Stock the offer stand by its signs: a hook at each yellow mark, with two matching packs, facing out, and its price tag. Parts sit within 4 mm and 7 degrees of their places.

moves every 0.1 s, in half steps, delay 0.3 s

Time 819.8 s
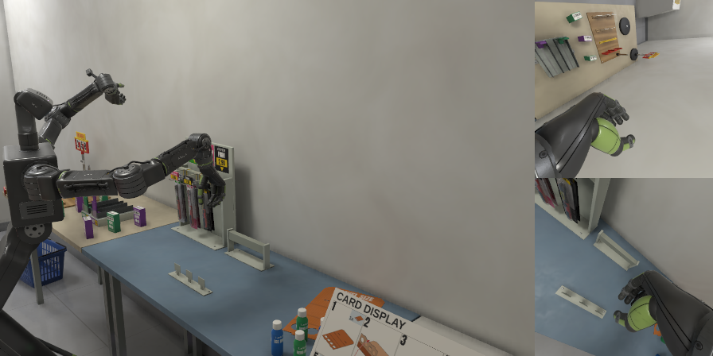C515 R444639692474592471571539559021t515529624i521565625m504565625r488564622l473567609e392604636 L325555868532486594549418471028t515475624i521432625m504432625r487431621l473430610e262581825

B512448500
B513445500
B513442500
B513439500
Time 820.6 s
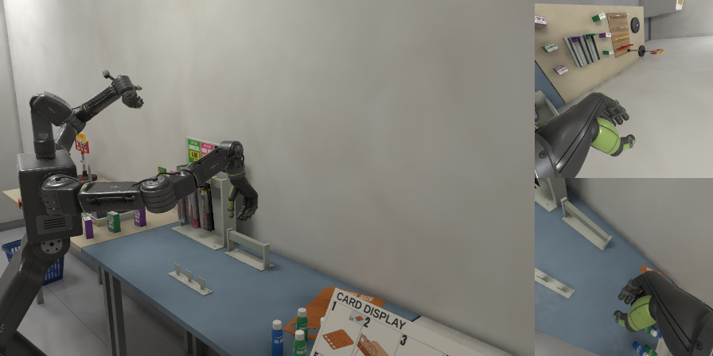C515 R474639655474592471570539559021t515529624i521565625m504565625r488564622l473567609e421604600 L355555831532486594549418471028t515475624i521432625m504432625r487431621l473430610e291581790

B515432499
R497498499 B515431499
B515431500
B516432500
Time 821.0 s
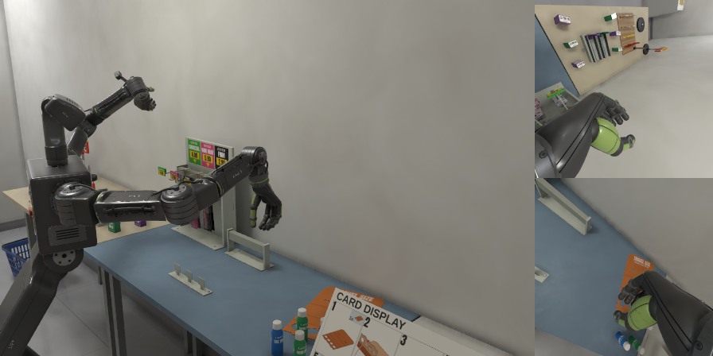C515 R493639632474592471571539559021t515529624i521565625m504565625r488564622l473567609e440604577 L374555808532486594549418471028t515475624i521432625m504432625r487431621l473430610e310581767

B516432500
B515432500
B515432500
B515434500
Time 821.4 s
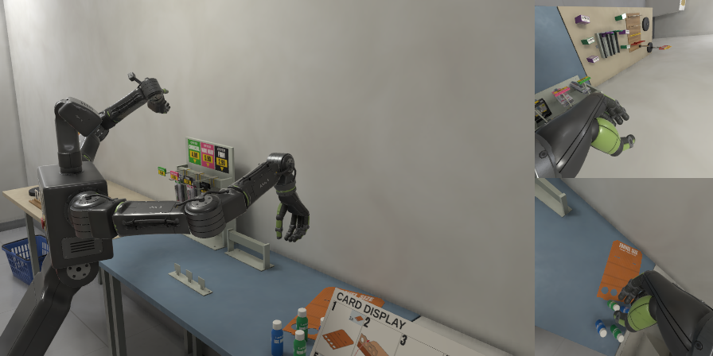C515 R513639608474592471571539559021t515529624i521565625m504565625r488564622l473567609e459604553 L394555783532486594549418471028t515475624i521432625m504432625r487431621l473430610e330581743

B515436500
L497498499 B514438500
B513440500
B513442500
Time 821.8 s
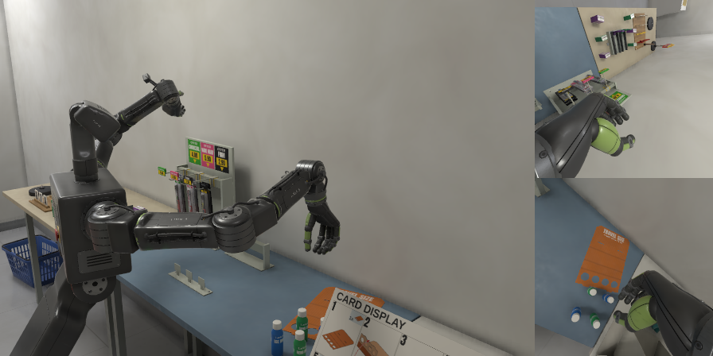C515 R532640584474592471571539559021t515529624i521565625m504565625r488564622l473567609e479604530 L413555760532486594549418471028t515475624i521432625m504432625r487431621l473430610e349581720

B513444500
B512448500
B511450500
B510454500
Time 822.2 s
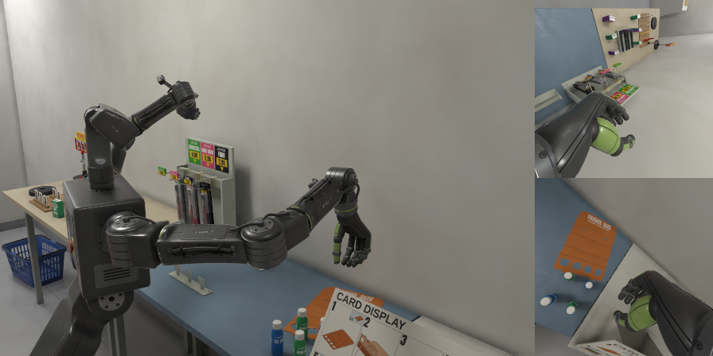C515 R549639564474592471571539559021t515529624i521565625m504565625r488564622l473567609e496604508 L430555740532486594549418471028t515475624i521432625m504432625r487431621l473430610e366581698

B509458500
B508462500
B508466500
B507470500
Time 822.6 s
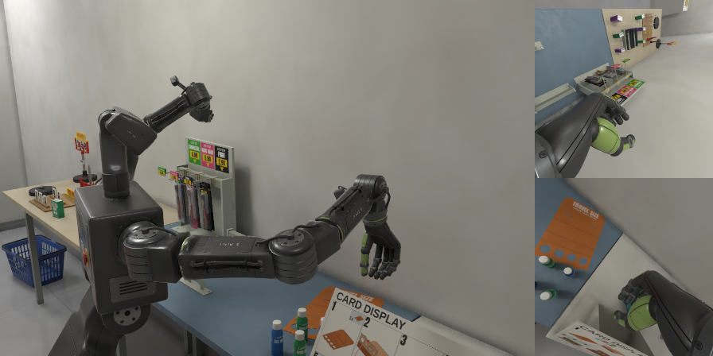C515 R562640549473592471571539559021t515529624i521565625m504565625r488564622l473567609e510604491 L443555724532486594549418471028t515475624i521432625m504432625r487431621l473430610e381581681

B506473500
B505478500
B504482500
B503487500
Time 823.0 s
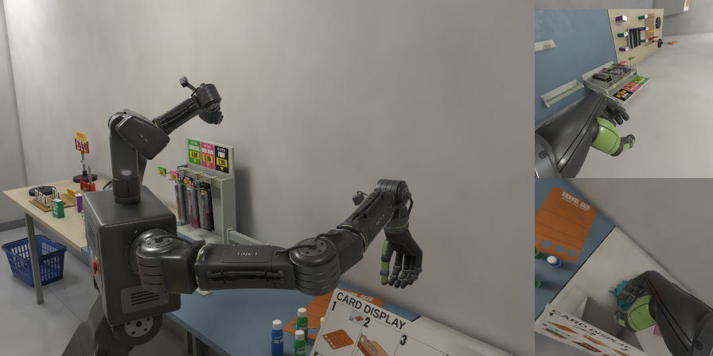C515 R573640535473592471571539559021t515529624i521565625m504565625r488564622l473567609e520604479 L454555711532486594549418471028t515475624i521432625m504432625r487431621l473430610e391581669

B502491500
hold
hold
hold
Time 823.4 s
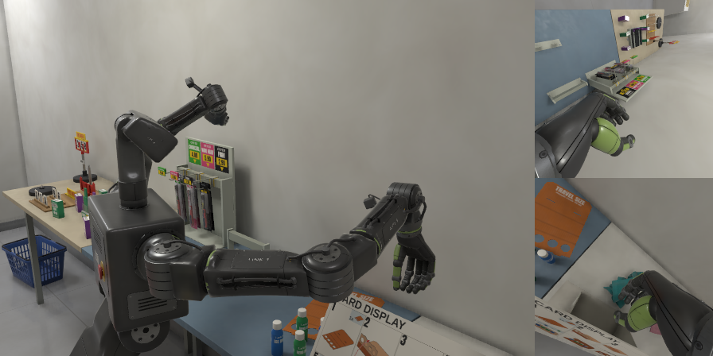C515 R577640529473592471571539559021t515529624i521565625m504565625r488564622l473567609e526604472 L459554705532486594549418471028t515475624i521432625m504432625r487431621l473430610e396581662

hold
hold
hold
hold
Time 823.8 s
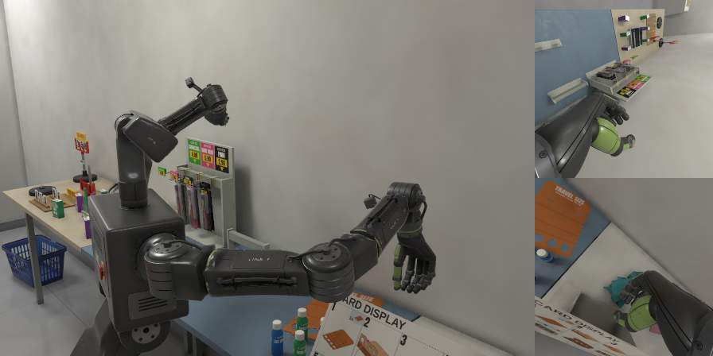C515 R577639529474592471571539559021t515529624i521565625m504565625r488564622l473567609e526604471 L458555705532486594549418471028t515475624i521432625m504432625r487431621l473430610e397581662

hold
hold
R499496489499500503500t500498500i500502500m500502500r500503500l500503500
R503494474498500505500t500490500i500510500m500510500r500510500l500510500
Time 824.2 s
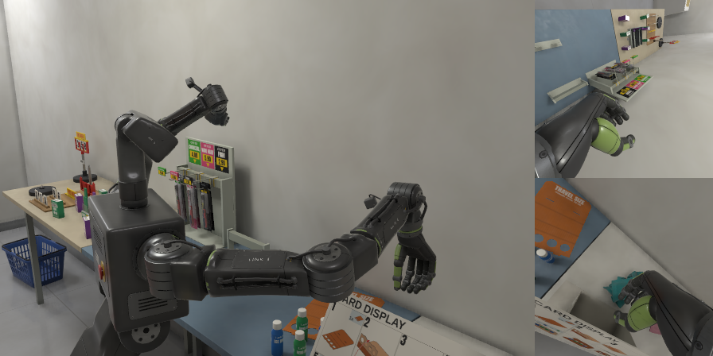C515 R577640529474592471571539559021t515529624i521565625m504565625r488564622l473567609e526604472 L459555705532486594549418471028t515475624i521432625m504432625r487431621l473430610e397581662

R508492453498500510500i500509500r500510500
R510492435497500513500
R505506430497500513500
R497520437496500511500
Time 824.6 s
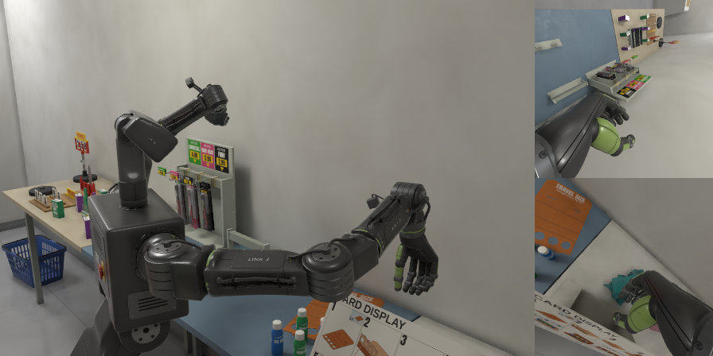C515 R578639526471591470569542559032t515524625i521571625m504570625r487571622l473573609e526603471 L459555705532486594549418471028t515475624i521432625m504432625r487431621l473430610e397581662

R492524457497500508500
R490520480
R492510493
hold
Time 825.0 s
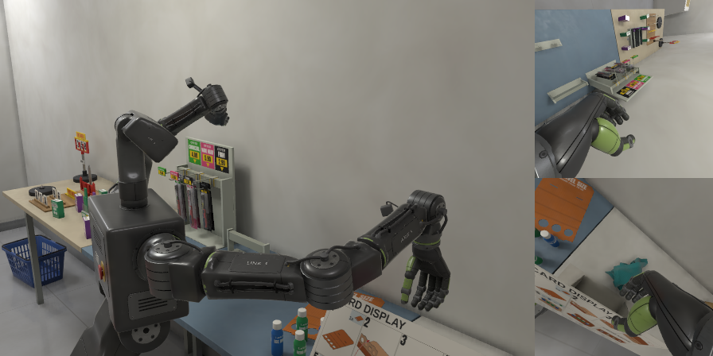C515 R579641513464587468566548558040t515519624i521574625m504574625r487575622l473577609e525604467 L459555705532486594549418471028t515475624i521432625m504432625r487431621l473430610e397581662

hold
hold
R496504497t500506500i500495500m500495500r500494500l500495500
R493512495
R488524490i500495500m500495500r500494500l500495500
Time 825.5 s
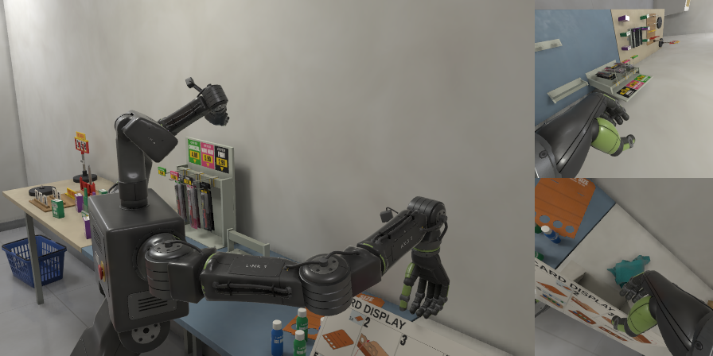C515 R578644511462587468565550558040t515519624i521574625m504574625r487575622l473577609e524606464 L459555705532486594549418471028t515475624i521432625m504432625r487431621l473430610e397581662

R482534487499500498500t500504500i500495500m500495500r500495500l500495500
R478542484i500499500m500499500
R478546484t500507498i500497499m500498499
R479544486t500502500i500499500m500499500e489510474
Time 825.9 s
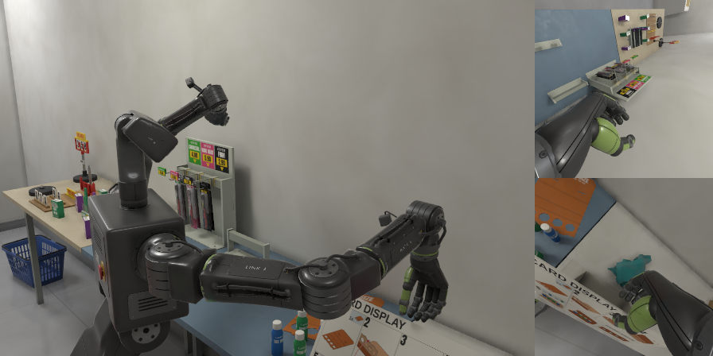C515 R576647510462587468565550558030t515525624i521569625m504570625r488569622l472572609e524608462 L459555705532486594549418471028t515475624i521432625m504432625r487431621l473430610e397581662

R480538488502500499500t500504499i500496500m500498500e487508475
R485526492t500507498i500495499m500497499
R490518494t500501500i500499500m501500500
Rt500496501i500502500m500500501
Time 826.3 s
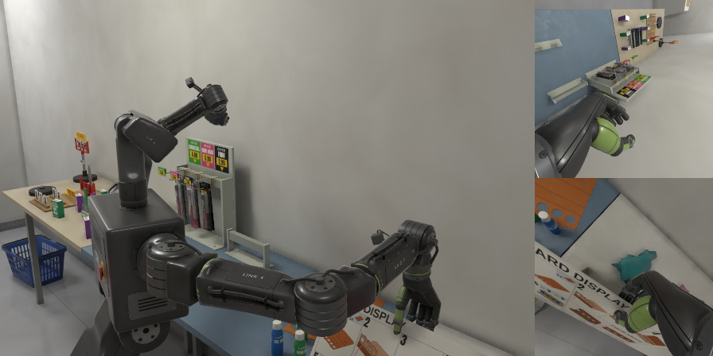C515 R572657507463587467565550557021t515530624i521566625m504567625r488566622l472568609e521611455 L459555705532486594549418471028t515475624i521432625m504432625r487431621l473430610e397581662

Ri500503501
hold
R497498499
Rt500504501i500495500m500494500r500494500l500495500
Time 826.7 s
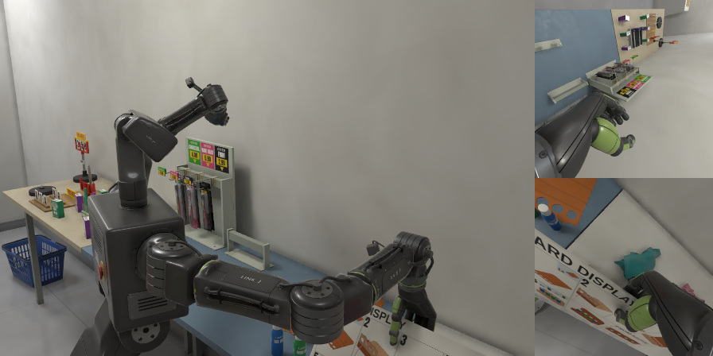C515 R570661505463587468565549558018t515531623i521564625m504566625r488566622l472568609e519613453 L459555705532486594549418471028t515475624i521432625m504432625r487431621l473430610e397581662

hold
Rt500505500i500494500m500494500r500494500l500495500
Rt500506500i500494500m500494500r500494500l500495500
Rt500506500i500494500m500494500r500494500l500495500
Rt500501500i500494500m500494500r500494499l500495500
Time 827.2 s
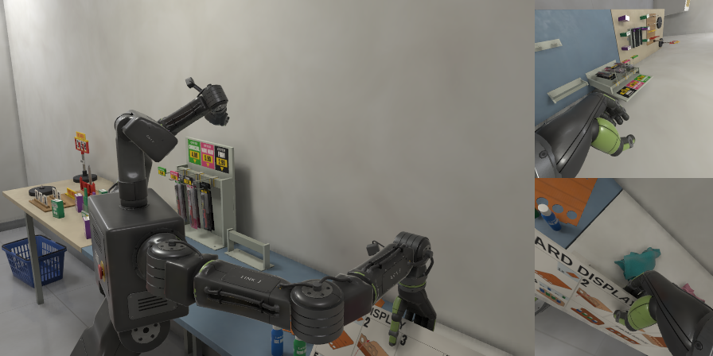C515 R570661505463587468565549558018t515530625i521563626m504562626r487562622l472565609e519613452 L459555705532486594549418471028t515475624i521432625m504432625r487431621l473430610e397581662

Ri500494499m500495499r500495499l500495500
Rt500508498i500498499m500499499r500495500l500493500
Rt501515495i499496497m501499498
Rt502521492i499494497m501497498r500498500
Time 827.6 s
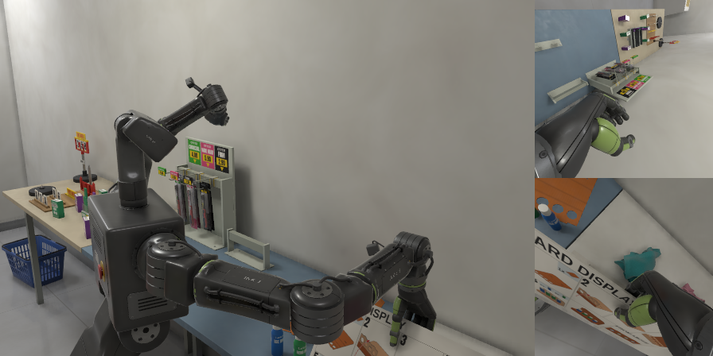C515 R570661505463587468565549558005t515535625i521555626m504554626r487554622l472558609e519613452 L459555705532486594549418471028t515475624i521432625m504432625r487431621l473430610e397581662

Rt502520492i499493497r501495498
Ri500492497m500496498r501494497l501499500
Rl501498499
R497498499499502498500
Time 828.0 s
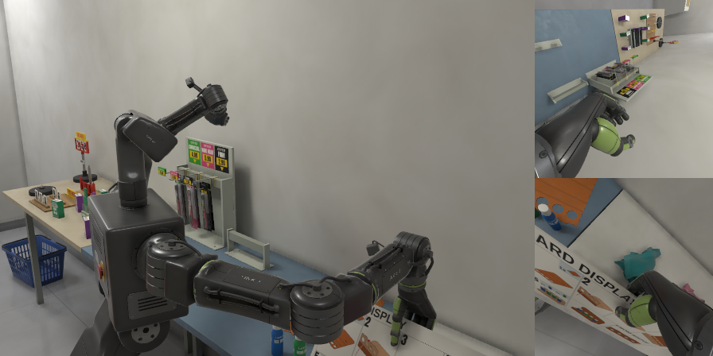C515 R570661505463587468565549558000t515539624i520552624m504552625r487552623l472552609e519613452 L459555705532486594549418471028t515475624i521432625m504432625r487431621l473430610e397581662

R496496496
R492494493503500496500
R487490488505500493500
R482486487507500492500
R480484483507502492500
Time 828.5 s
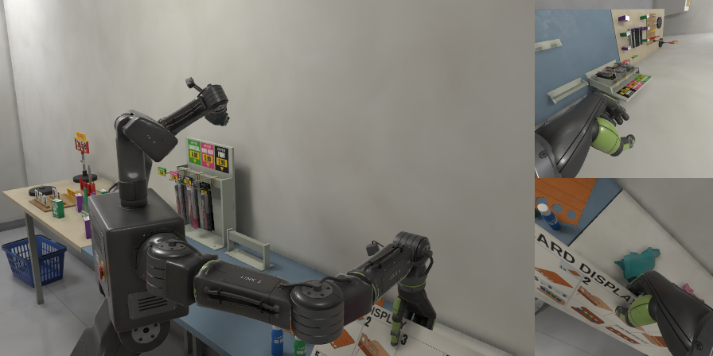C515 R570661505463587468566549557000t515538624i521551624m504552624r487551622l472551609e519613452 L459555705532486594549418471028t515475624i521432625m504432625r487431621l473430610e397581662

R480482483506502490500l500500501
R478482482506500490500
R478484482508500489500
R477484480509500491500
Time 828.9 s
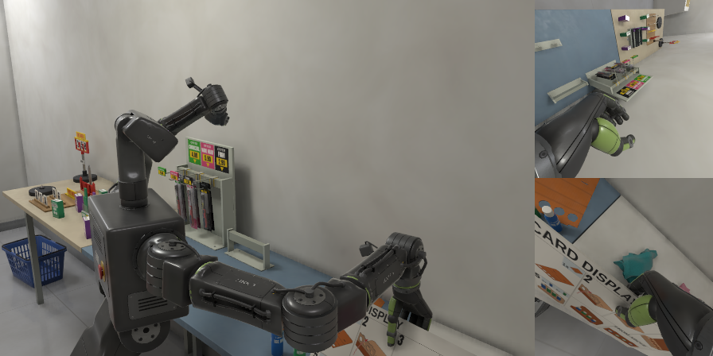C515 R567659503468590472568543560000t516539624i521552625m504552624r487551622l472551609e515613445 L459555705532486594549418471028t515475624i521432625m504432625r487431621l473430610e397581662

R477482480509500491500
R475476481508500489500
R478468482506500490500
R485448488506500495500
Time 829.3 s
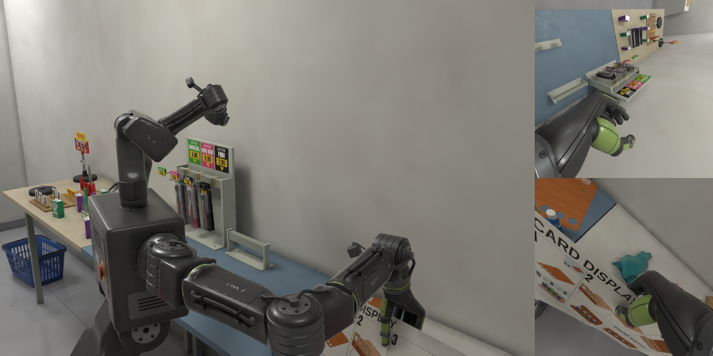C515 R563657499475594478571534562000t516539624i521552625m504552624r487550622l472551610e508612437 L459555705532486594549418471028t515475624i521432625m504432625r487431621l473430610e397581662

R491432496504500498500
R495422498t500517494i499490496l500500499
R496416502
R495416507
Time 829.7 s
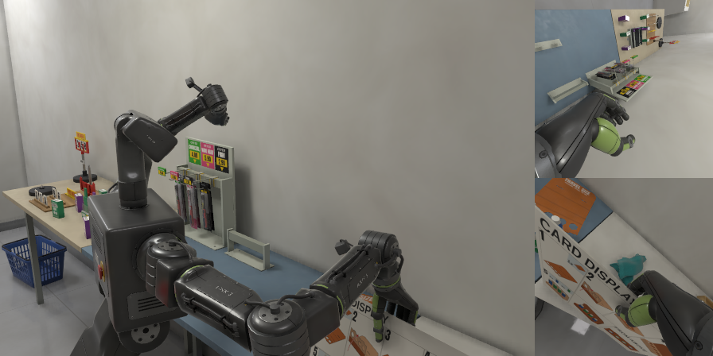C515 R559650495481597483573526564000t516539624i521553625m504551624r487549621l472551610e502611431 L459555705532486594549418471028t515475624i521432625m504432625r487431621l473430610e397581662

R494420514
R494426523
R493438530e523476529
R495450530
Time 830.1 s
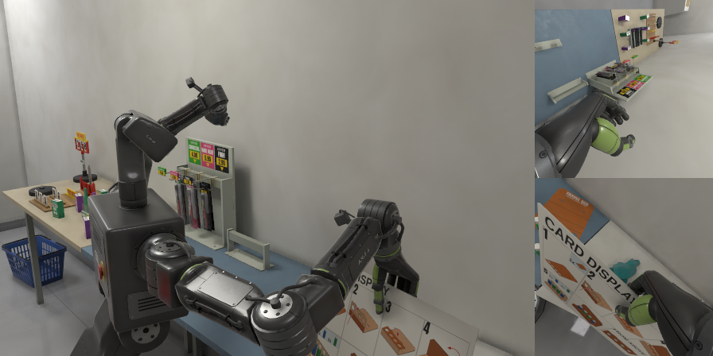C515 R559633496481597483573525564000t516539624i521553625m504551624r487549621l472551609e505608434 L459555705532486594549418471028t515475624i521432625m504432625r487431621l473430610e397581662

R496460522
R494472514
R496482509501500497500
R497490504
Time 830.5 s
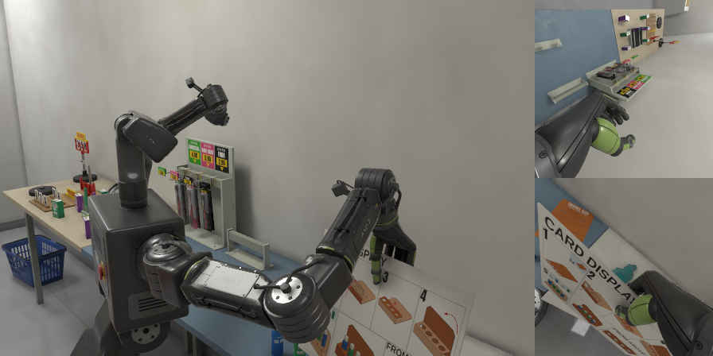C515 R558621501481597483573525564000t516539624i521553625m504551624r487549621l472551609e510603440 L459555705532486594549418471028t515475624i521432625m504432625r487431621l473430610e397581661

Rt499517493i499489495
hold
hold
B500501500
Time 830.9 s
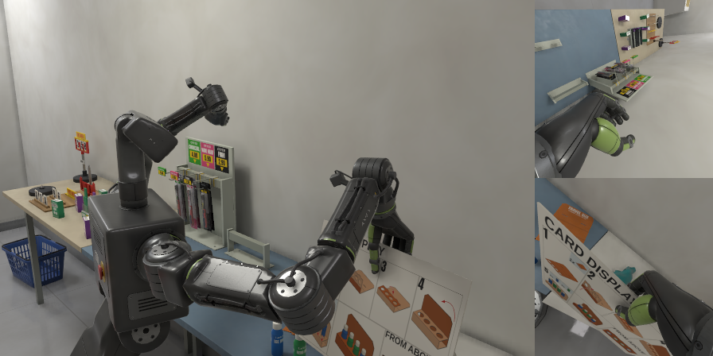C515 R557616504482597483573525564000t516539624i521553625m504551624r487549621l472551609e512602442 L459555705532486594549418471028t515475624i521432625m504432625r487431621l473430610e397581662

B499504500
B498509500
B496513500
B495518500
